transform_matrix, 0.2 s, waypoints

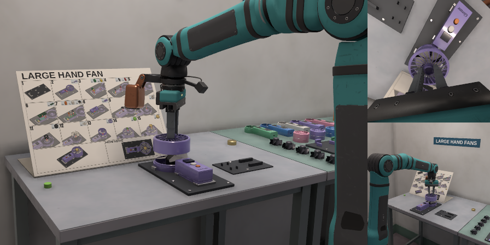R 594 279 107, 0 0 -100, -93 37 0, 25. Camera -557 429 373, 97 -15 -20, -15 -99 2
matrix: -0.366 -0.931 0.000 0.594 -0.931 0.366 0.001 0.279 -0.002 0.000 -1.000 0.107; gripper: 0.025

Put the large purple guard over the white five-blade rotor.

matrix: -0.366 -0.931 0.000 0.594 -0.931 0.366 0.002 0.278 -0.002 0.000 -1.000 0.105; gripper: 0.016
